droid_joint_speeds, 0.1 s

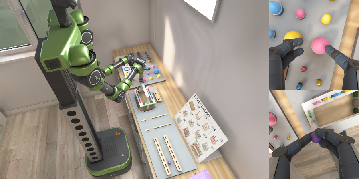R joints -43 23 83 19 -76 148, 477 182 973, -2 -8 -100, -25 -96 8, 8, tips 0 -13 144, 12 10 145, -12 15 146. L joints 27 0 92 40 -81 57, 529 367 868, 45 18 -87, 16 -98 -12, 43, tips 0 31 145, 12 -30 146, -12 -29 146. Torso joints 733. Base. Camera 178 -983 2070, 13 69 -71, 96 -26 -7

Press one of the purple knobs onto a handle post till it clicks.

[0.01, 0.01, -0.01, 0.01, 0.00, -0.01, 1.00, 0.000, 0.000, 0.000, 0.000, 0.000, 0.000, 0.000, 0.000, 0.000, 0.00, 0.01, -0.01, 0.00, 0.00, 0.00, 0.65, 0.000, 0.000, 0.000, 0.000, 0.000, 0.000, 0.000, 0.000, 0.000, -0.001, 0.000, 0.000, 0.00]
